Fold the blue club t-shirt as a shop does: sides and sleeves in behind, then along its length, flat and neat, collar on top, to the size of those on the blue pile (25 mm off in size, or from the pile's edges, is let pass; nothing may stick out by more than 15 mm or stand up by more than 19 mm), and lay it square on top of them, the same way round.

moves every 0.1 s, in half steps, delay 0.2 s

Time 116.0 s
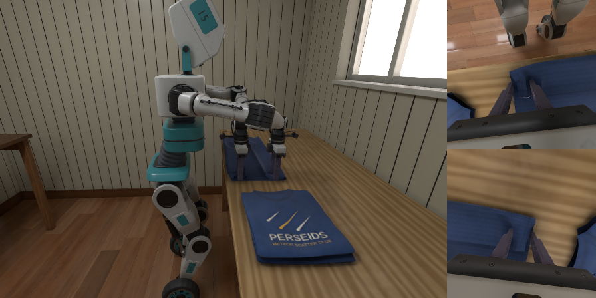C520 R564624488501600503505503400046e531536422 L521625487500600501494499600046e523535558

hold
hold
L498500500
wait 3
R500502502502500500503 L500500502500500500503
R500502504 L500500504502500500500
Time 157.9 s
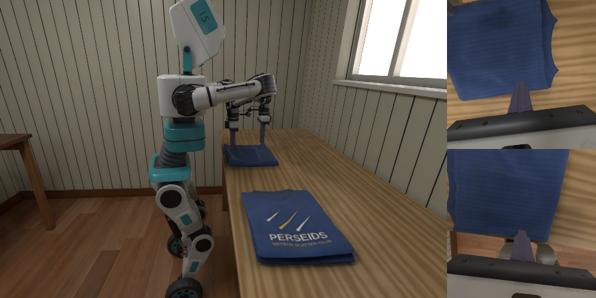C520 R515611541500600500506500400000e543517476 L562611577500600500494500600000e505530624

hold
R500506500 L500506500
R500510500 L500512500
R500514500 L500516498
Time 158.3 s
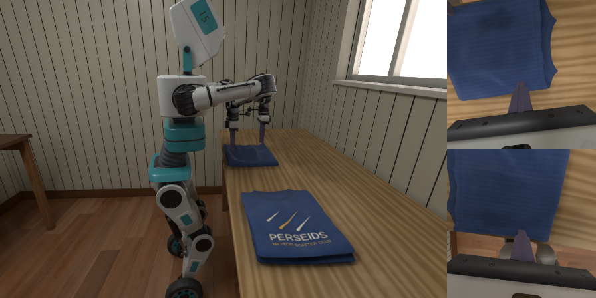C520 R515611542500600500506500400000e543517477 L562611578500600500493500600000e504530625

R500518498 L500516498
R500520498 L500518498
R500520498 L500520498
R500520498 L500522498
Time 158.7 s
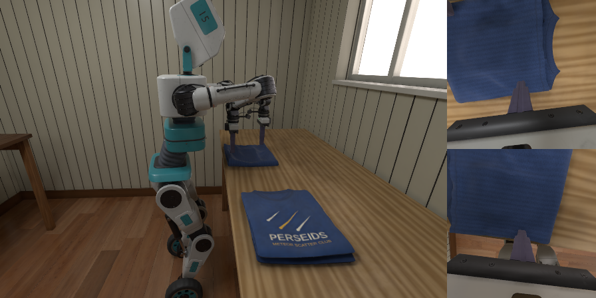C520 R515614541500600500506500400000e543519477 L562614578500600500493500600000e505532624

R500522500 L502522498
R500522500500502500500 L502522498500502500500
R500522498 L500522498
R500520498 L500520498
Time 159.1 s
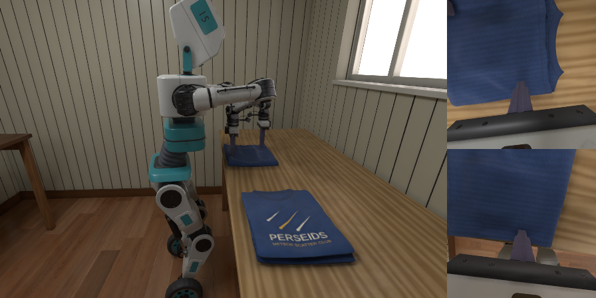C520 R515619541500600500506500400000e543522478 L562619577500600500494500600000e505534624

R502516500 L502516498
R500514500 L502514498
R500514498 L500512500
L500508500
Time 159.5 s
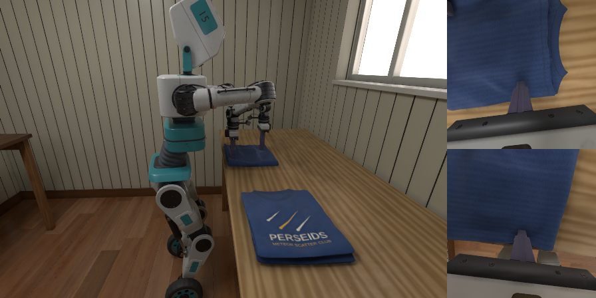C520 R515622541500600500505500400000e543524478 L562623577500600500494500600000e506537622

hold
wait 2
R501504496
R503504495500498500500 L498504500500498500500
R506504489500494500500 L498504498500494500500
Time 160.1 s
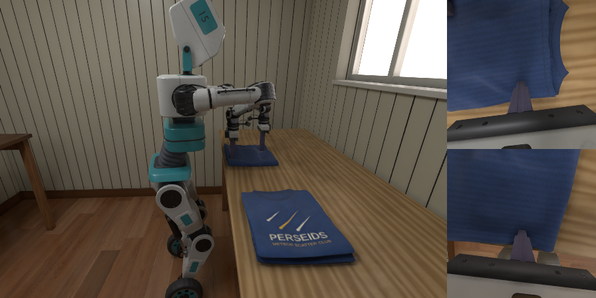C520 R515624541500600500505500400000e543525479 L563624577500600500494500600000e506537622

R511504484500492500500 L498504498500492500500
R514504480500490500500 L498504498500490500500
R515504476498488500500 L496504497500488500500
R516504473498488500500 L497504495500488502500
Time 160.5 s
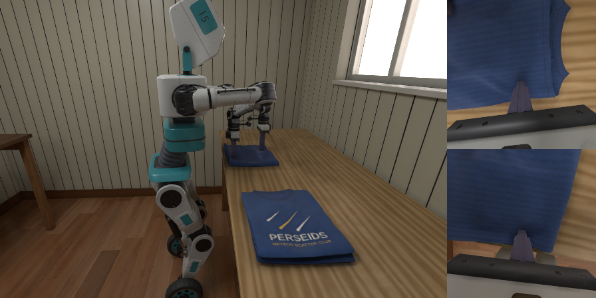C520 R516624539500600501510501401000e544525476 L562624577500600500490500599000e506537622

R518504471498486500500 L497504495500486502500
R520504469498484500500 L495504495500484500500
R523504468498484500500 L493504495500482500500
R523504466500482500500 L491504494500482502500
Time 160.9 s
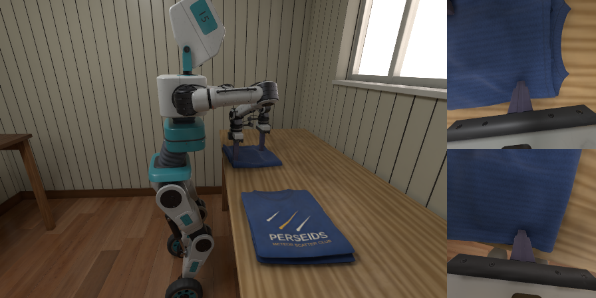C520 R520624534500600500520500402000e545524471 L562624576500600500480500598000e506537622

R523504466500482500500 L491504494500482502500
R523504468498482500500 L489504494500482500500
R525504468498482500500 L489504494500482500500
R524504470498482500500e499490473 L489504494500482502500
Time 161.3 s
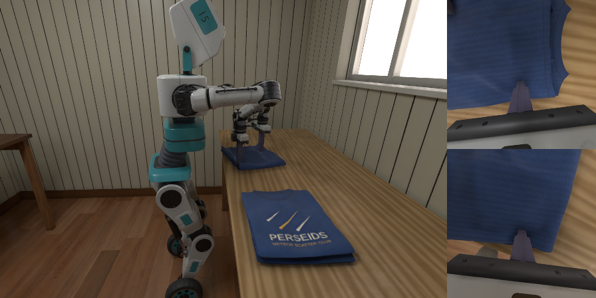C520 R524624528500600501531501405000e545523463 L561624575500600500469500595000e506537622

R522504470498484500500 L487504491500482502500
R520504471498484500500 L487504491500484502500
R519504475500484500500 L489504494500486500500
R519504477500486500500 L489504492500486500500
